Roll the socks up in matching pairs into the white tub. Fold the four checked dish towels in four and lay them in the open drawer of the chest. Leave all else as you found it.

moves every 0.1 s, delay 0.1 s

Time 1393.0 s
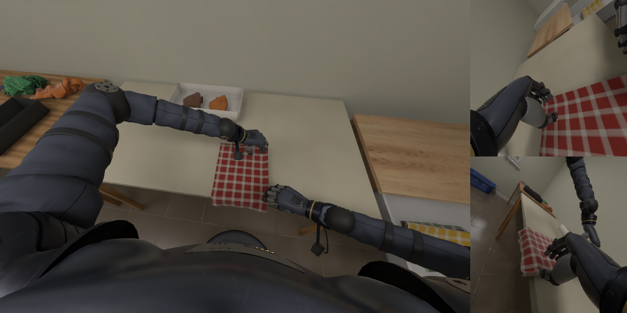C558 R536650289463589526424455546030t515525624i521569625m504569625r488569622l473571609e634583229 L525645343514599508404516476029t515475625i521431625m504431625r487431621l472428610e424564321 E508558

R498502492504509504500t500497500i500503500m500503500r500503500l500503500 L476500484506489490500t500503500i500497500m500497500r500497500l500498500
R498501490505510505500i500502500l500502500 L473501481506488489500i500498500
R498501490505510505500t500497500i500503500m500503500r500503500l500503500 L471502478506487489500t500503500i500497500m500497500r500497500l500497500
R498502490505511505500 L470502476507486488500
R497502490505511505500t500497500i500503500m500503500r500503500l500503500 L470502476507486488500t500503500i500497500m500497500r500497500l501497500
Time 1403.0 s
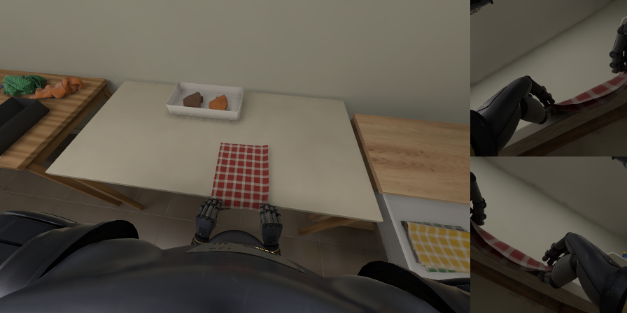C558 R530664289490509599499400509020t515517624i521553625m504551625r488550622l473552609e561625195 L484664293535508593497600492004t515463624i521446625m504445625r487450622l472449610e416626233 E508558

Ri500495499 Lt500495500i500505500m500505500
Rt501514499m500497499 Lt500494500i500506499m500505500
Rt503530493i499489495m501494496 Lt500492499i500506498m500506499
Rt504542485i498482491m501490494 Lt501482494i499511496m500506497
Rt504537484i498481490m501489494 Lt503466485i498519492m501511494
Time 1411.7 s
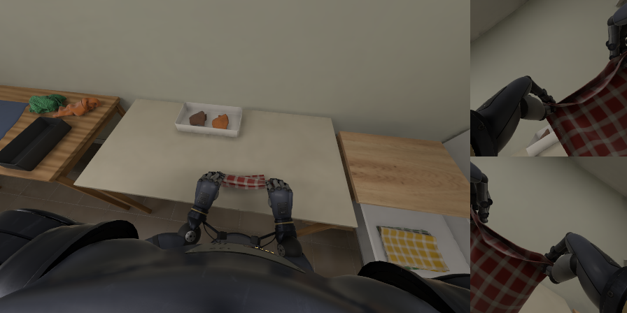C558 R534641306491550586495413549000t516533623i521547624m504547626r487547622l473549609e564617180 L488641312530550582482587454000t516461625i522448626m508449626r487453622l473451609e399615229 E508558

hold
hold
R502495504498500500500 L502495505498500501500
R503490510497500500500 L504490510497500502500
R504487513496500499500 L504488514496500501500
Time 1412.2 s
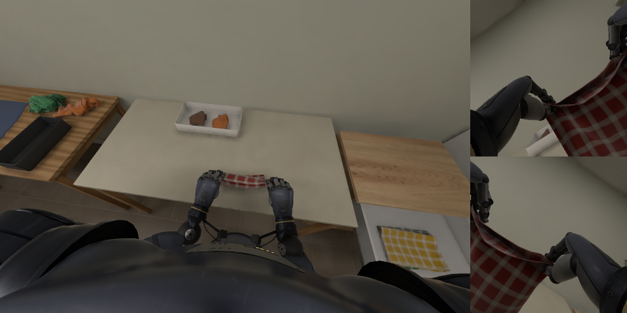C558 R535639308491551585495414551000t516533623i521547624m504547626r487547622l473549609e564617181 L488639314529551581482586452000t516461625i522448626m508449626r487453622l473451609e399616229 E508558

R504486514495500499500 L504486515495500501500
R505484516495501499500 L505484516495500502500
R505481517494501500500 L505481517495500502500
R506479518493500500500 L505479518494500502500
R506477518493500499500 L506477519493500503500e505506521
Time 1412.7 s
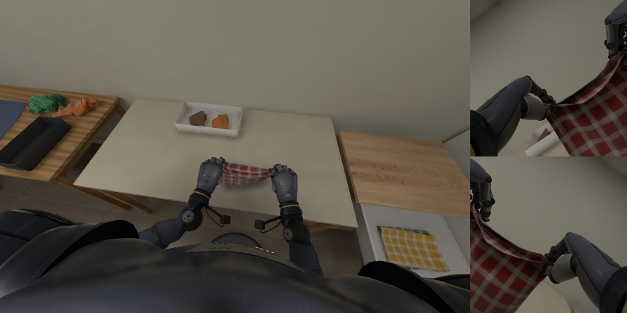C558 R537631316492560580494420559000t516533623i521547624m504547626r487547622l473549609e555620184 L491631322528560575479580444000t516461625i522448626m508449626r487453622l473451609e403618230 E508558

R505476519493500499500e478509522 L506476519493500503500e502505530
R505476519493500499500e486511526 L505476519494500502500e501503534
R505477517494501499500e492512528 L505477517494500502500
R505478515495501500500e497511528 L505478515494500502500
R504480512495500500500e502510527 L504480512495500502500
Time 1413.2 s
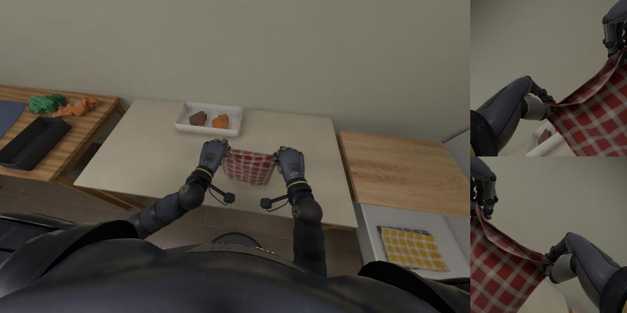C558 R540619325493569572493428569000t516533623i521547624m504547626r487547622l473549609e546625196 L494619332525569568476572435000t516461625i522448626m508449626r487453622l473451609e405621245 E508558

R503481510495500499500e506509527 L504482510496501502500
R502483509496500499500e510509525 L503484509496501502500
R502486508497500500500e512507523 L502486507497500501500
R502492505e508504514 L501492504
R501497501e503502505 L501497501499500500500
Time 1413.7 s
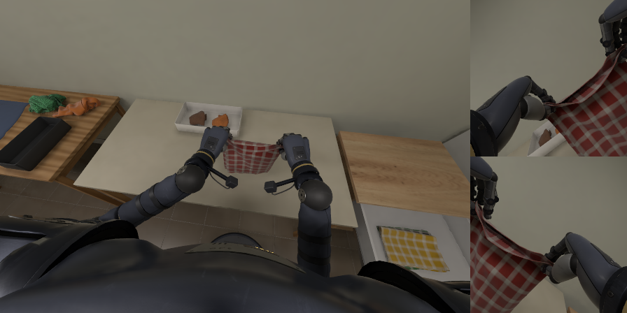C558 R541611330494574567493433574000t516533623i521547624m504547626r487547622l473549609e549630210 L495611336523574563474567431000t516461625i522448626m508449626r487453622l473451609e407620259 E508558

Re500500501
hold
hold
hold
E496499
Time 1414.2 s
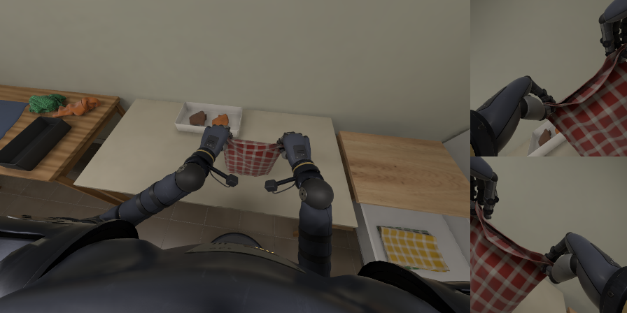C558 R541610330494574567493433574000t516533623i521547624m504547626r487547622l473549609e550630212 L495611336523575562474566430000t516461625i522448626m508449626r487453622l473451609e408620260 E508558

E482494
E468488
E466487
hold
hold
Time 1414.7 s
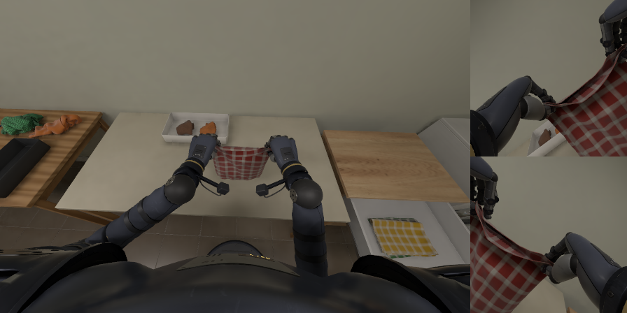C556 R529611334486574566484433573000t516533623i521547624m504547626r487547622l473549609e552631217 L483611334516575564482566427000t516461625i522448626m508449626r487453622l473451609e405621248 E501556

hold
hold
hold
hold
hold
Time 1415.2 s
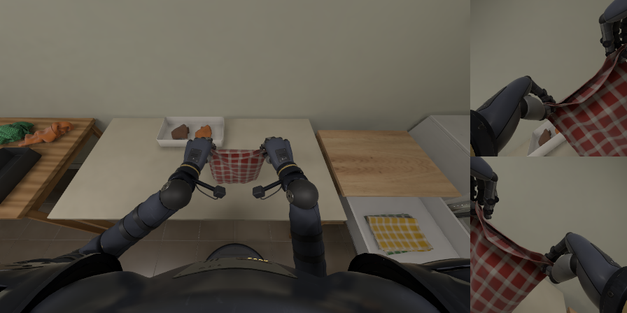C555 R527611334484574565483433572000t516533623i521547624m504547626r487547622l473549609e552631218 L481612334514575565484566427000t516461625i522448626m508449626r487453622l473451609e404621246 E500555

hold
hold
hold
B499500496
B498500490
B497500483
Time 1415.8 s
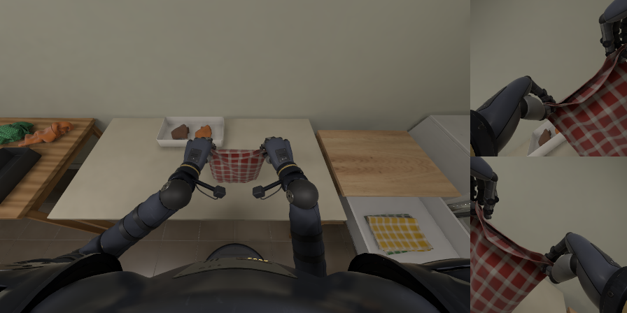C555 R527611334484574565483433572000t516533623i521547624m504547626r487547622l473549609e552631217 L481612334514575565484566427000t516461625i522448626m508449626r487453622l473451609e404621246 E500555

B496500476
B495500469
L501499500 B494500463
R501500499 B493500457
B492500451
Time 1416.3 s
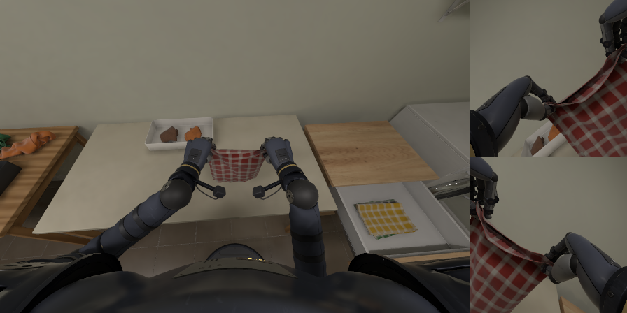C555 R527611334484574565483433572000t516532623i521547624m504547626r487547622l473549609e552631217 L481612334514575565484566427000t516461625i522448626m508449626r487453622l473451609e405621246 E500555

B491501446
B490501441
L501500500 B489501436
R501499500 B488501431
B487501427
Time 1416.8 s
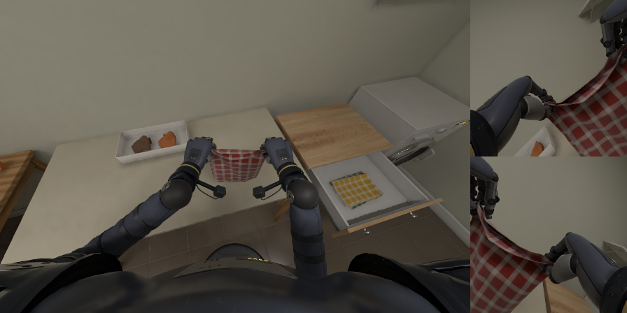C555 R527611334484574565483433572000t516533623i521547624m504547626r487547622l473549609e552631217 L481612334514575565484566427000t516461625i522448626m508449626r487453622l473451609e405621246 E500555

B487501423
R500500499 B486501420
B486501417
B486501415
R500500499500501500500 B485501413
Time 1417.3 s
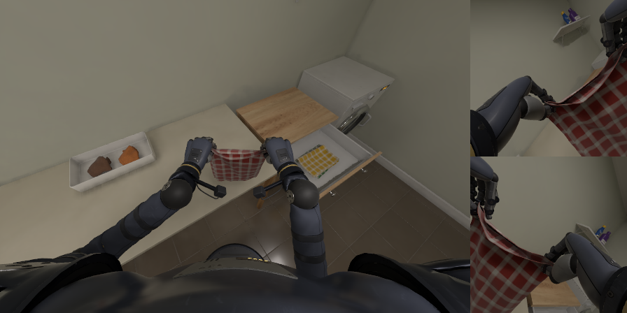C555 R527611334484574565483433572000t515533623i521547624m504547626r487547622l473549609e552631215 L481612334514575565484566427000t516461625i522448626m508449626r487453622l473451609e406621249 E500555

B485501413
R500499499 B485501411
B485501411
B485501412
R500500500 B485501413
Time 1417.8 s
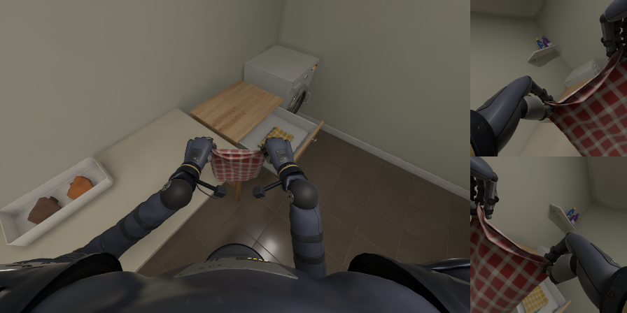C555 R527611334485574565483433572000t515533623i521547624m504547626r487547622l473549609e552631215 L481612334514575565484566427000t516461625i522448626m508449626r487453622l473451609e406621249 E500555

B485501415
B486501417
B487501419
B487501423
Rt505537482 L500500500 B487501427
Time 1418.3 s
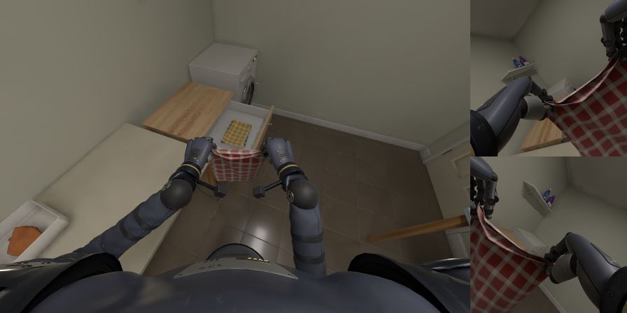C555 R527611334485574565483433572000t515533623i521546624m504547626r487547622l473549609e552631217 L481612334514575565484566427000t516461625i522447626m508449626r487453622l473451609e405622246 E500555

B488501431
B489501435
B489501440
L499500500 B490501446
R499500500 B492501452
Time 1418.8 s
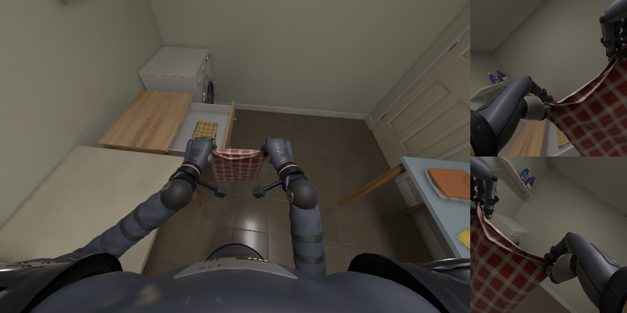C555 R527611334485574565483433572000t515533623i521547624m504547626r487547622l473549609e552631217 L481612334514575565484566427000t516461625i522447626m508449626r487453622l473451609e405622246 E500555

B493501458
R499500501 B493501464
B494501470
B496501477
L499500500 B497501483
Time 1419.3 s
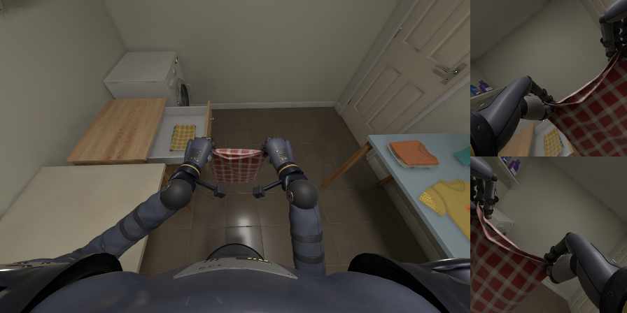C555 R527611334485574565483433572000t514533623i521547624m504547626r487547622l473549609e551631217 L481612334514575565484566427000t516460625i522447626m508449626r487453622l473451609e405621246 E500555

R499500501 L498500500 B498501490
B500500496
R499500500 B503500500
B507501500
R500500501499499500500 B512501501
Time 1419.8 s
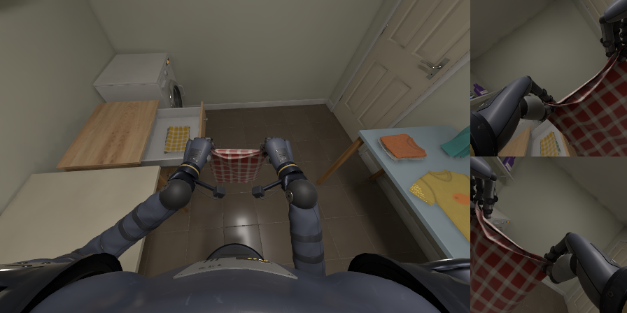C555 R527611334485574565483433572000t514533623i521546624m504547626r487547622l473549609e551631218 L481611334514575565484566427000t517460625i522447626m508449626r487453622l473451609e404621247 E500555

B517500500
R501501502500500500500 B522500499
B526500499
B531500500
L500500501 B536500500
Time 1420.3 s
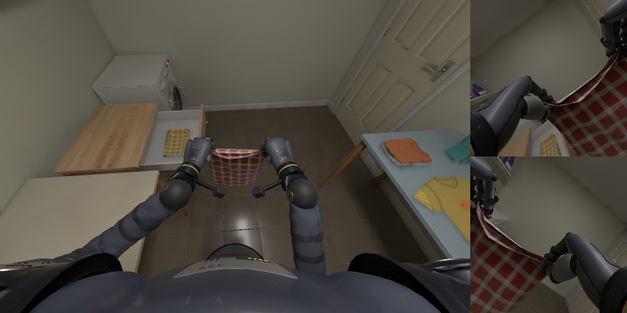C555 R527611334485574565483433572000t514533623i521547624m504547626r487547622l473549609e552631220 L481612334514575565484566427000t516460625i522447626m508449626r487453622l473451609e404621248 E500555

B540500500
B544500500
B548500501
B552500501
B556500501
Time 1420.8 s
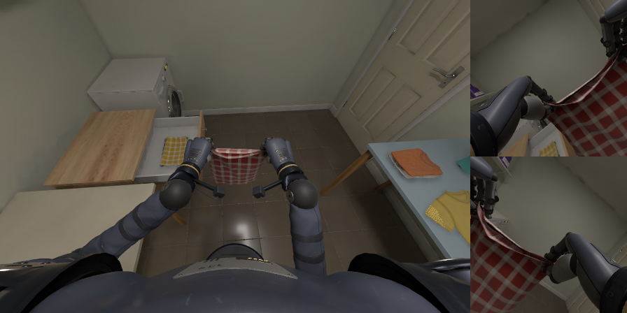C555 R527611334485574565483433572000t514533623i521547624m504547626r487547622l473549609e552631221 L481612334514575565484566427000t516460625i522447626m508449626r487453622l473451609e404621249 E500555

B559500501
B562500501
B564500501
B567501502
B569501502
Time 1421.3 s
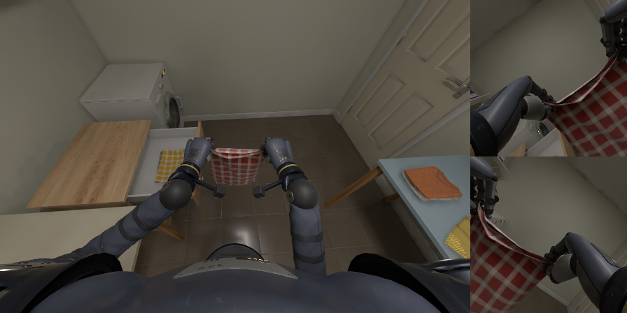C555 R527611334485574565483433572000t514533623i521547624m504547626r487547622l473549609e552631222 L481612334514575565484566427000t516460625i522447626m508449626r487453622l473451609e404621249 E500555

B571500500
B572500499
R500500501 B574500501
B575500502
B575500502
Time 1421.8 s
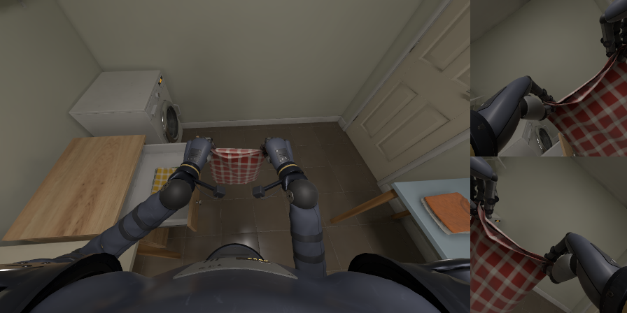C555 R527611334485574565483433572000t514533623i521547624m504547626r487547622l473549609e552631218 L481612334514575565484566427000t516460625i522447626m508449626r487453622l473451609e404621246 E500555

B575500502
B575500502
B574500502
B573500502
B573500501
